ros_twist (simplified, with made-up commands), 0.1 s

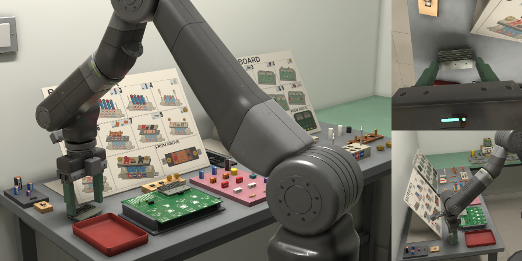R 648 -36 18, 0 0 -100, 5 -100 1, 75. Base. Camera -312 769 529, 60 -76 -27, -79 -62 -1

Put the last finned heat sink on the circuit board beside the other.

twist: {linear: {x: 0.007, y: 0.006, z: -0.045}, angular: {x: 0.00, y: 0.00, z: 0.00}}
gripper: {position: 0.075}
cmd_vel: {linear: {x: 0.000, y: 0.000}, angular: {z: 0.00}}
